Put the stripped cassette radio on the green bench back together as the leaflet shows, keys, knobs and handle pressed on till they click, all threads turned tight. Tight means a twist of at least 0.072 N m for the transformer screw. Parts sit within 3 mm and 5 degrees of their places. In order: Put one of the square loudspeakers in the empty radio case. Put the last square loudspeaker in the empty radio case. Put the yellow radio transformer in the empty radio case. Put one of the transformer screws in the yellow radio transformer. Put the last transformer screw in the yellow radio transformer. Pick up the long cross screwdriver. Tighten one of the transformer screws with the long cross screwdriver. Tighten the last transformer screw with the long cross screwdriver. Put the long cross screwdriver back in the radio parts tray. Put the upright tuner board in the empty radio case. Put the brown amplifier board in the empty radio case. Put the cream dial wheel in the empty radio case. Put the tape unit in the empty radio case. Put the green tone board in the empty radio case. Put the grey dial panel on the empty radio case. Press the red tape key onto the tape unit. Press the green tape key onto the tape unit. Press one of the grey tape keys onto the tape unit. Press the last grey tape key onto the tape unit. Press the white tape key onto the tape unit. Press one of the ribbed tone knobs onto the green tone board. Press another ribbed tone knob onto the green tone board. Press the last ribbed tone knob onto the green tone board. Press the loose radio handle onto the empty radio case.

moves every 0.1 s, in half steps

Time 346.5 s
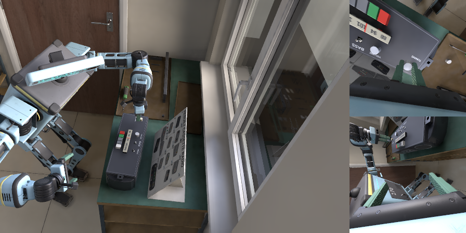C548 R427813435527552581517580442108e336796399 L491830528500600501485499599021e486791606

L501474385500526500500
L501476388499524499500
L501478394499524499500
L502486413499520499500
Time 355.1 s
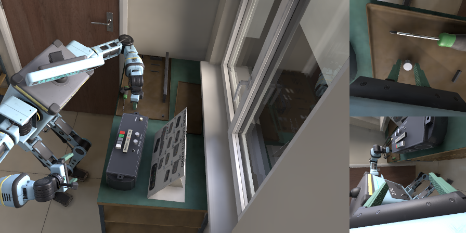C548 R427813435527552581517580443108e336796399 L484867586500600499509501600034e459804659

hold
hold
hold
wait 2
L499480499
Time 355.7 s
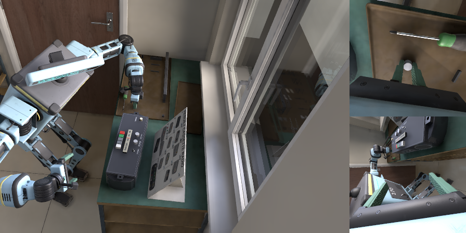C548 R427813435527552581517580443108e336796399 L484867586500600499509501600021e459804659

L500458497
L499434489
L496420478
L492420461
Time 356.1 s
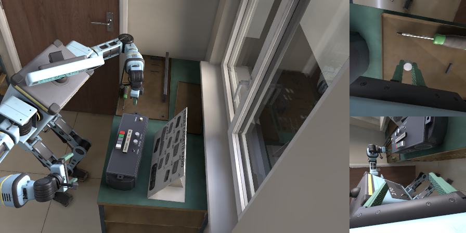C548 R427813435527552581517580443108e336796399 L483854583500600499509501600021e461801658

L491430444e545478452
L487444421e558476432
L483452402e566478411
L481458389e566480396
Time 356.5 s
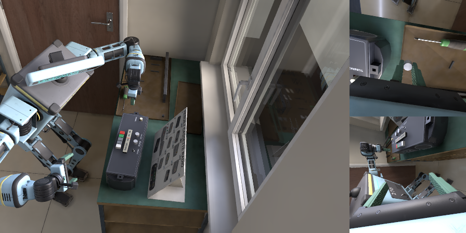C548 R427813435527552581517580442108e336796399 L481840567500600499509500600021e473796643

L482464385e560480382
L487466379e551482377
L492468377499500499500e538478379
L500476377
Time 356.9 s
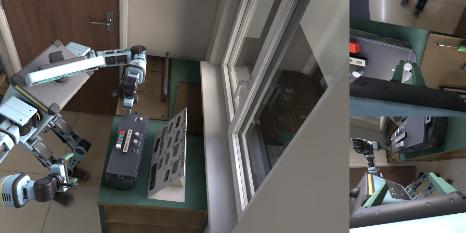C548 R427813435527552581517580443108e336796399 L478833541500600500509500600021e484792617

L509482376
L517488376
L524490377
L533496379497500497500
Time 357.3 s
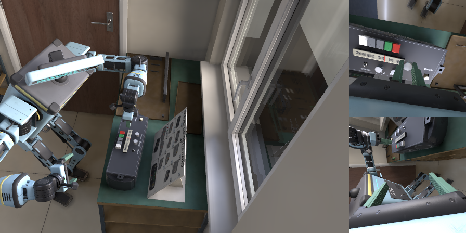C548 R427813435527552581517580442108e336796399 L481829514500600500509500600021e486789590

L536498382
L536500387
L535502400
L528504426
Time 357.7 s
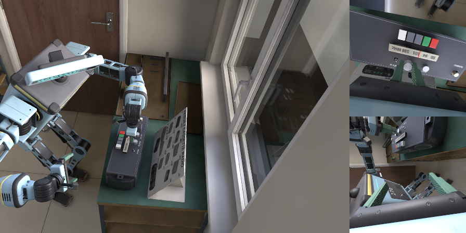C548 R427813435527552581517580442108e336796399 L487829490500600499509501600021e480788566

L520508454
L511516478
L505522491
L503516497499500499500
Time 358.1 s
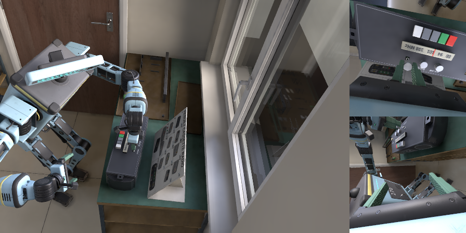C548 R427813435527552581517580442108e336796399 L490831483501600499509501600021e477789559

hold
hold
hold
hold
L500504500
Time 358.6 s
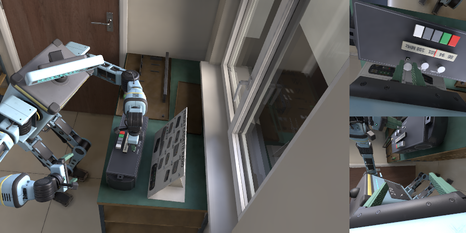C548 R427813435527552581517580443108e336796399 L490833483501600498509502600021e477789559

L500508500
L500510500
L501510501
L500510500
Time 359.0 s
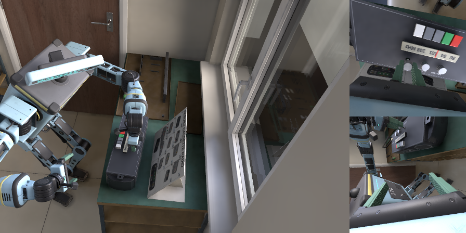C548 R427813435527552581517580443108e336796399 L490835483501600498509502600021e477790559

L501508499
L501508499
L500508500
L500510500
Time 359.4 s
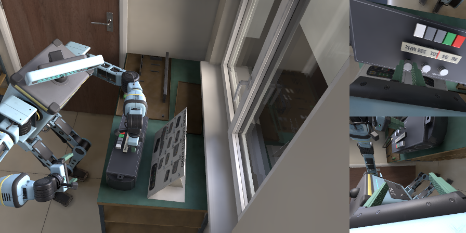C548 R427813435527552581517580442108e336796399 L490836483501600498509502600021e477791559

L500498500
hold
hold
L500500500
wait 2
